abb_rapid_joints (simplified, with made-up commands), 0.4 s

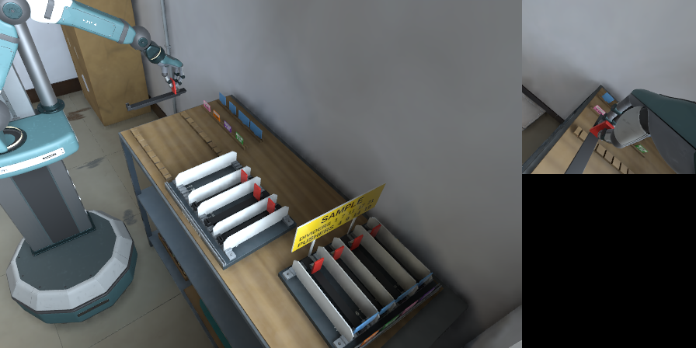R joints -89 24 98 23 -2, 53 600 180, 2 -4 -100, -2 100 -4, 1, tips 15 38 124, 24 53 126, 6 53 125. Torso joints 589. Base. Camera 1219 143 948, -54 44 -72, 57 82 7
MoveAbsJ [-89.3,24.2,97.6,23.4,-2.0], v10, fine, tool0;
g_MoveTo 0.9;
Set_thumb [14.7,37.5,124.4];
Set_index [23.7,53.5,125.9];
Set_middle [5.7,53.4,125.3];
Set_torso [589.2];
Set_base [0.0,0.0,0.0];

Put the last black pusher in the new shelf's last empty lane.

MoveAbsJ [-89.0,24.2,97.6,23.4,-2.1], v50, fine, tool0;
g_MoveTo 0.0;
Set_thumb [16.8,54.8,118.2];
Set_index [21.8,45.1,122.7];
Set_middle [5.3,45.3,121.3];
Set_base [20.6,0.0,0.1];
